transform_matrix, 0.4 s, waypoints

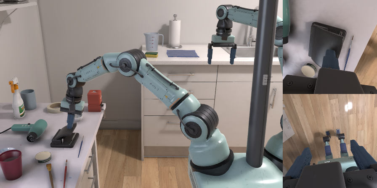R 363 6 341, 0 0 -100, 0 -100 0, 94. L 196 704 83, 0 21 -98, 0 -98 -21, 0. Camera -919 353 670, 93 2 -36, 2 -100 0
right matrix: 1.000 0.000 0.001 0.363 0.000 -1.000 0.000 0.006 0.001 0.000 -1.000 0.341; gripper: 0.094
left matrix: 1.000 0.002 -0.005 0.196 0.003 -0.978 0.208 0.704 -0.004 -0.208 -0.978 0.083; gripper: 0.000

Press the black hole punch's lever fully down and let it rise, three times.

right matrix: 1.000 0.000 0.000 0.363 0.000 -1.000 0.000 0.006 0.000 0.000 -1.000 0.341
left matrix: 1.000 0.002 -0.005 0.196 0.003 -0.978 0.209 0.698 -0.005 -0.209 -0.978 0.055
